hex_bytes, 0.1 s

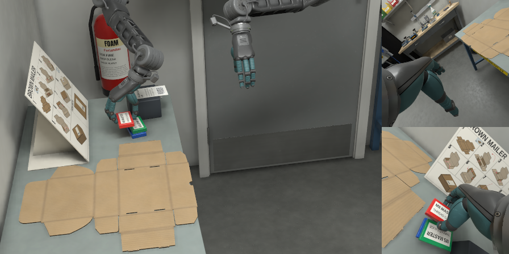R -277 1008 1791, -1 100 0, -96 -1 -26, 45, tips 15 15 124, 21 76 125, 4 76 125, -12 76 122. L 112 886 1809, 0 100 0, -13 0 99, 96, tips 15 12 123, 21 -106 124, 4 -106 125, -13 -107 122. Base. Camera 1897, -3 51 86, 100 5 0

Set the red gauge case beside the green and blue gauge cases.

7B278B8367F780B7BFAF6800800800800800800800800800800800800800800800800800800000800800800800800800800800800800800800800800800
